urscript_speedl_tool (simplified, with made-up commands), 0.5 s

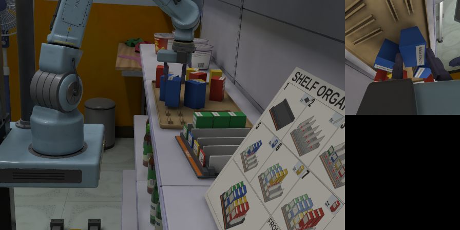R 47 315 1323, 0 100 -1, -100 0 10, 43. Base. Camera 413, 2 31 95, 100 -6 0

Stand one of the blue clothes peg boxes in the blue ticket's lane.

speedl(in_tool([0.016, -0.011, -0.171, 0.00, 0.00, -0.01]), a=5)
rq_move(105)
set_base([0.000, 0.000, 0.000])
